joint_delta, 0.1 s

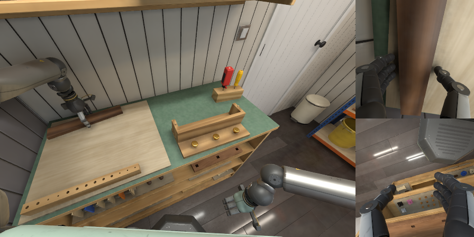R joints 43 66 -89 128 -64 -39 40, 261 -279 691, -1 0 -100, -20 98 1, 83, tips 0 -51 145, 23 50 147, 0 49 147, -23 50 147. L joints 103 46 -129 52 -71 24 130, 611 539 895, 2 1 -100, -84 -54 -2, 86, tips 0 53 145, 23 -51 147, 0 -51 147, -23 -51 147. Torso joints 708. Base. Head 2 47. Camera 134 4 1434, 68 3 -73, 4 -100 0

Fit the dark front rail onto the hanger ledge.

R500500500500500500500501t500500500i500500500m500500500r500500500 L496501502499504498500501t500501500i500499500m500500499r500500501 B500500500 E499500
